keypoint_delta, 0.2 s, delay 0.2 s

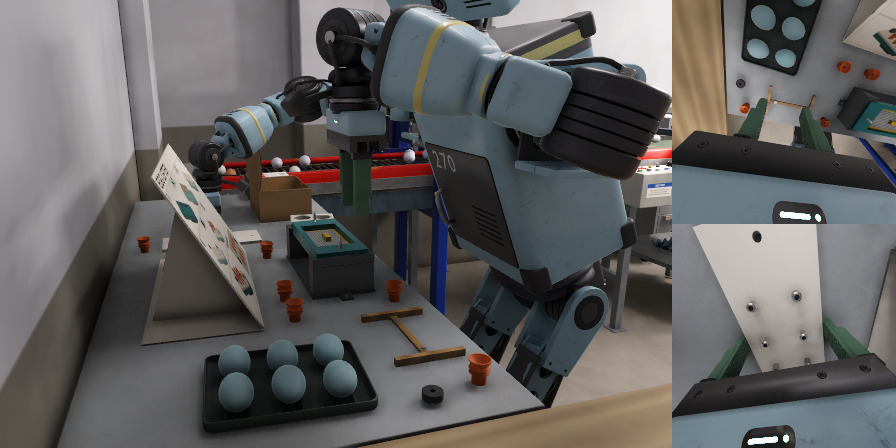R -320 392 1315, -1 100 0, 28 0 -96, 99. L 23 165 715, 1 100 0, -27 0 96, 46. Base. Camera 404, 0 27 96, 100 2 0

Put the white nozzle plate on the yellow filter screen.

R502449500508499492494500509 L500500500 B500500500
